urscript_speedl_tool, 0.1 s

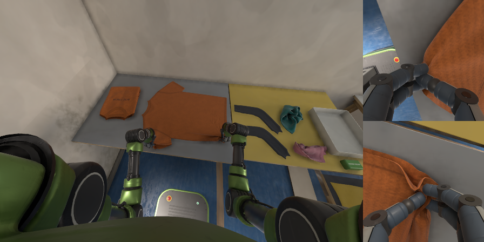R 298 829 411, 1 100 -1, 22 -1 -98, 0, tips 0 -6 141, 12 7 144, -12 7 144. L -200 804 356, -1 100 -1, 47 1 88, 0, tips 0 -2 139, 12 -2 143, -12 -2 143. Base. Head 8 56. Camera 854, 0 83 56, 100 0 0

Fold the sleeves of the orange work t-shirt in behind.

speedl(in_tool([-0.025, 0.065, -0.018, 0.00, 0.00, 0.00]), a=5) # right
rq_move(255) # right
set_thumb([0.000, 0.000, 0.000]) # right
set_index([0.000, 0.000, 0.000]) # right
set_middle([0.000, 0.000, 0.000]) # right
speedl(in_tool([-0.025, -0.069, -0.019, 0.00, 0.00, 0.00]), a=5) # left
rq_move(255) # left
set_thumb([0.000, 0.000, 0.000]) # left
set_index([0.000, 0.000, 0.000]) # left
set_middle([0.000, 0.000, 0.000]) # left
set_base([0.000, 0.000, 0.00])
set_head([0.00, 0.00])
